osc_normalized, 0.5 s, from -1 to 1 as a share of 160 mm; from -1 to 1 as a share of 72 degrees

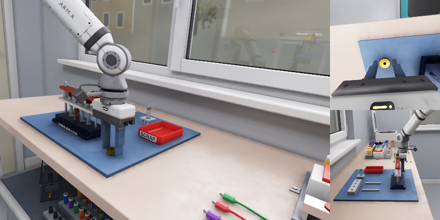R 413 -440 32, 1 -1 -100, 2 100 -1, 42. Base. Camera 68 -847 284, 78 57 -26, 61 -79 10

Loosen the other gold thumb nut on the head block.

[0.045, 0.155, 0.357, 0.005, -0.006, -0.585, 0.24, 0.000, 0.000, 0.000]
